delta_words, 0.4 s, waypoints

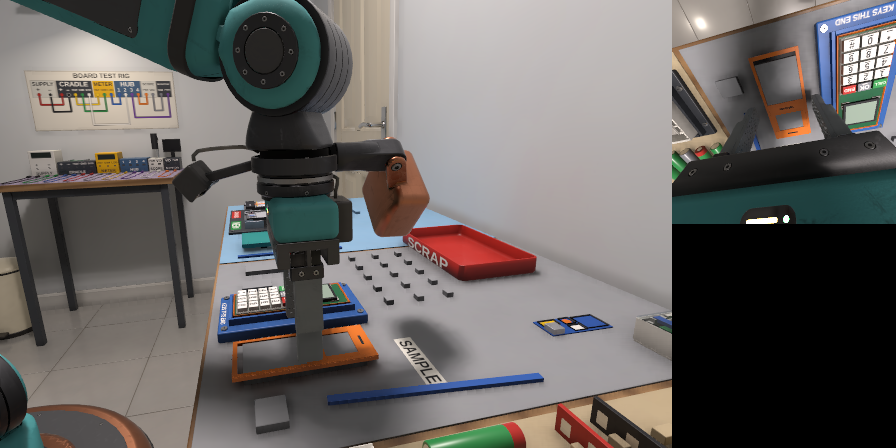R -35 172 327, 0 100 1, -23 -1 97, 70. Camera 211, -1 24 97, 100 2 0

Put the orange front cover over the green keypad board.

R down 17 away 1 tipaway 0
